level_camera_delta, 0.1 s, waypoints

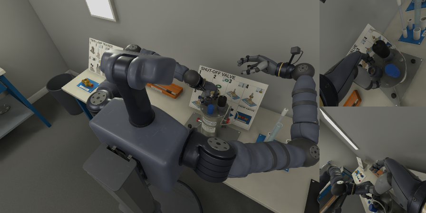R 311 557 687, -96 28 5, 6 1 100, 50, tips 15 14 124, 24 79 126, 6 80 125, -10 40 66, -21 39 60. L 176 759 689, -1 100 0, -89 -1 -45, 60, tips 15 -9 124, 24 -84 126, 6 -84 125, -10 -40 66, -21 -39 59. Base. Camera 1034, -9 75 66, 99 12 0

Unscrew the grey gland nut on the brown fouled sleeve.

R500501500500499499499t500501500i500500500m500500500r500501499l500500500 L522496501500503499499t500500500i500500500m500500500r500500500l500500499 B500500499
